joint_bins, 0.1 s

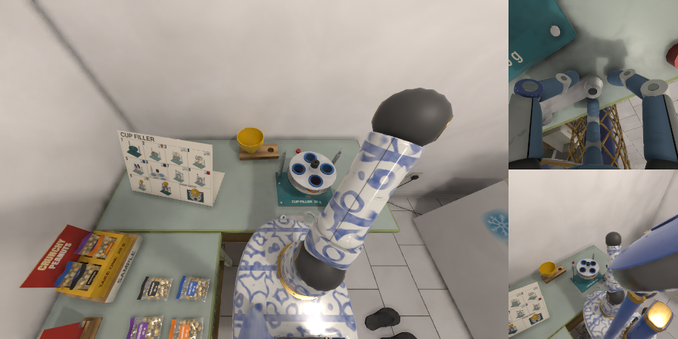R joints 25 32 -23 139 49 16 57, 266 -212 18, 1 0 -100, -86 -50 -1, 41, tips 0 -29 147, 25 14 147, -25 14 147. Torso joints 589. Base. Camera 12 152 757, 57 0 -82, 1 -100 0

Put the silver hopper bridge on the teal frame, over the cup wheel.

128 128 128 128 128 128 128 61 128 132 128 125 126 128 131 126 128 128 128 128 128
